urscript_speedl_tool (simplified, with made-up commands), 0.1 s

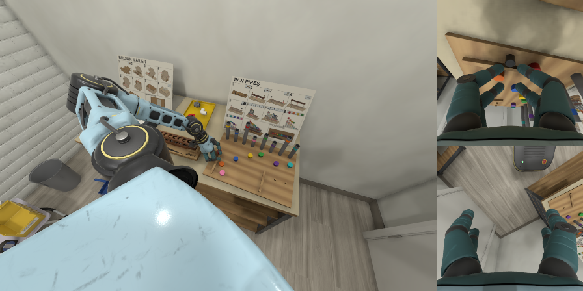R 408 257 -91, 0 100 0, -61 0 79, 112, tips 19 -66 131, 19 66 131, -19 66 131, -19 -66 131. L -12 617 403, 42 91 -7, 16 0 99, 21, tips 19 19 130, 19 -18 130, -19 -18 130, -19 18 130. Base. Head 52 53. Camera 663, 0 80 61, 100 0 0

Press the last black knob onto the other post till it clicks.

right: speedl(in_tool([-0.004, 0.001, 0.001, 0.00, 0.00, 0.00]), a=5)
right: rq_move(0)
right: set_thumb([0.000, 0.000, 0.000])
right: set_index([0.000, 0.000, 0.000])
right: set_middle([0.000, 0.000, 0.000])
right: set_ring([0.000, 0.000, 0.000])
left: speedl(in_tool([0.007, 0.001, 0.021, 0.00, 0.00, 0.00]), a=5)
left: rq_move(206)
left: set_thumb([0.004, 0.032, 0.016])
left: set_index([0.000, -0.056, 0.019])
left: set_middle([0.000, -0.049, 0.018])
left: set_ring([0.000, 0.060, 0.020])
set_base([0.000, 0.000, 0.00])
set_head([0.00, 0.00])
